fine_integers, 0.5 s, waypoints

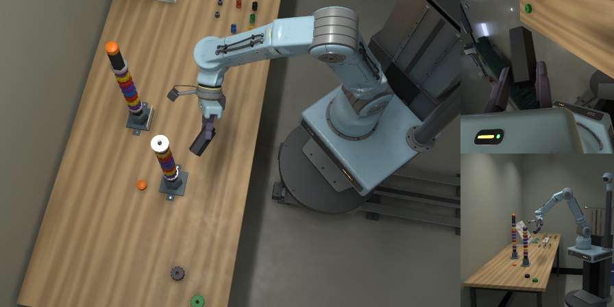R 507 -163 1033, 53 53 -66, -21 -67 -71, 36. Base. Camera 760 268 2211, -21 -27 -94, -80 60 1
50726,-16268,103296,-23039,5347,-5685,3604,0,0,0

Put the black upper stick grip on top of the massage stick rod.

50279,-15804,109630,-20720,12235,-2717,2235,-17,19,-4
